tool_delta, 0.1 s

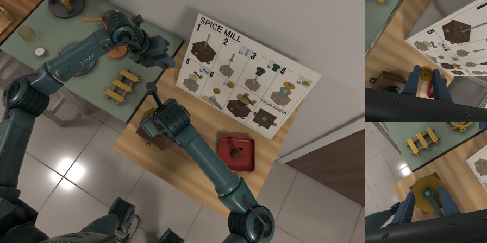R -90 730 264, -32 87 37, 75 0 66, 46. L -51 706 428, 50 86 4, 86 -50 -10, 25. Base. Camera 927, 0 95 32, 100 0 0

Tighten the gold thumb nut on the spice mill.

R490502459495500509540 L485498498504499500491 B500500500
